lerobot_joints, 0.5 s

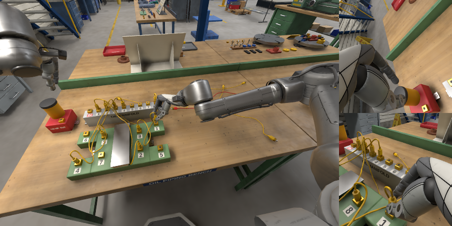R joints 72 60 -89 128 34 -33 98, 547 -15 92, -18 50 -85, 91 40 4, 1, tips 16 38 134, 17 62 136, 7 48 67, -11 47 60. L joints 91 80 -82 125 63 -86 71, 623 352 254, -5 30 -95, -98 -18 0, 13, tips 15 -30 134, 17 -71 135, 7 -47 80, -11 -43 71. Torso joints 688. Base. Head -9 46. Camera 135 -12 538, 69 -11 -72, -15 -99 0
{"right_j1.pos": 72.4, "right_j2.pos": 60.2, "right_j3.pos": -89.2, "right_j4.pos": 128.1, "right_j5.pos": 34.1, "right_j6.pos": -32.5, "right_j7.pos": 98.2, "right_grip.pos": 1, "right_thumb_x.pos": 16.4, "right_thumb_y.pos": 37.6, "right_thumb_z.pos": 134.4, "right_index_x.pos": 17.2, "right_index_y.pos": 61.9, "right_index_z.pos": 136.3, "right_middle_x.pos": 7.4, "right_middle_y.pos": 48.4, "right_middle_z.pos": 67.5, "right_ring_x.pos": -10.8, "right_ring_y.pos": 46.9, "right_ring_z.pos": 60.3, "left_j1.pos": 91.1, "left_j2.pos": 80.5, "left_j3.pos": -82.1, "left_j4.pos": 124.9, "left_j5.pos": 62.9, "left_j6.pos": -86.5, "left_j7.pos": 70.7, "left_grip.pos": 12, "left_thumb_x.pos": 15.2, "left_thumb_y.pos": -30.0, "left_thumb_z.pos": 134.2, "left_index_x.pos": 16.5, "left_index_y.pos": -71.0, "left_index_z.pos": 135.3, "left_middle_x.pos": 6.8, "left_middle_y.pos": -47.1, "left_middle_z.pos": 80.1, "left_ring_x.pos": -10.7, "left_ring_y.pos": -43.2, "left_ring_z.pos": 71.0, "t1.pos": 688.2, "forward.pos": 0.0, "left.pos": 0.0, "turn_left.pos": 0.0, "pan.pos": -8.7, "tilt.pos": 45.9}

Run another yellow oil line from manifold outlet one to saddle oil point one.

{"right_j1.pos": 70.7, "right_j2.pos": 59.4, "right_j3.pos": -89.0, "right_j4.pos": 127.2, "right_j5.pos": 32.8, "right_j6.pos": -32.3, "right_j7.pos": 98.0, "right_grip.pos": 0, "right_thumb_x.pos": 24.3, "right_thumb_y.pos": 57.3, "right_thumb_z.pos": 127.5, "right_index_x.pos": 20.6, "right_index_y.pos": 41.9, "right_index_z.pos": 128.4, "right_middle_x.pos": 7.4, "right_middle_y.pos": 48.3, "right_middle_z.pos": 67.5, "right_ring_x.pos": -10.8, "right_ring_y.pos": 47.0, "right_ring_z.pos": 60.0, "left_j1.pos": 91.1, "left_j2.pos": 80.4, "left_j3.pos": -82.1, "left_j4.pos": 124.9, "left_j5.pos": 62.8, "left_j6.pos": -86.4, "left_j7.pos": 70.7, "left_grip.pos": 12, "left_thumb_x.pos": 15.6, "left_thumb_y.pos": -29.7, "left_thumb_z.pos": 134.3, "left_index_x.pos": 16.1, "left_index_y.pos": -71.1, "left_index_z.pos": 134.8, "left_middle_x.pos": 6.5, "left_middle_y.pos": -47.4, "left_middle_z.pos": 79.9, "left_ring_x.pos": -10.7, "left_ring_y.pos": -42.5, "left_ring_z.pos": 71.0, "t1.pos": 688.2, "forward.pos": 0.0, "left.pos": 0.2, "turn_left.pos": 0.0, "pan.pos": -8.7, "tilt.pos": 45.9}
